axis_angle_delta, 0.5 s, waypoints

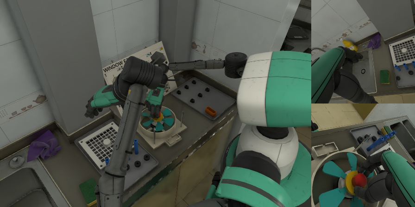R 507 -220 875, 0 1 -100, -14 99 1, 27, tips 15 26 124, 24 68 125, 6 68 125, -10 40 65, -21 39 59. L 424 172 1247, 0 0 -100, -100 0 0, 96, tips 15 12 123, 21 -106 124, 4 -106 125, -13 -107 122, -28 -104 102. Base. Camera 110 507 1719, 36 -63 -69, -87 -49 1

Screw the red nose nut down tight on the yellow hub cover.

right position: 0.0 0.0 0.0; rotation: -0.01 0.01 -1.00 40.1; gripper: 0.9; thumb: 0.0 1.5 -0.4; index: -0.1 -0.8 -0.2; middle: 0.0 -0.8 -0.3; ring: 0.0 0.0 -0.6; little: 0.1 0.1 -0.5
left position: 0.0 0.0 0.0
base: 0.0 0.0 0.0
